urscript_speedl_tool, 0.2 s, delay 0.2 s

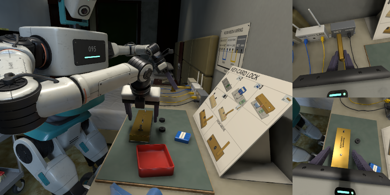R -3 287 638, 5 84 54, 99 0 -10, 92. L 185 240 1005, 57 82 -5, -9 0 -100, 21. Base. Camera 344, 1 30 95, 100 -4 0

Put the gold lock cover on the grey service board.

speedl(in_tool([-0.011, 0.001, 0.017, 0.00, 0.00, 0.00]), a=5) # right
rq_move(137) # right
speedl(in_tool([0.000, 0.000, 0.000, 0.00, 0.00, 0.00]), a=5) # left
rq_move(232) # left
set_base([0.000, 0.000, 0.00])
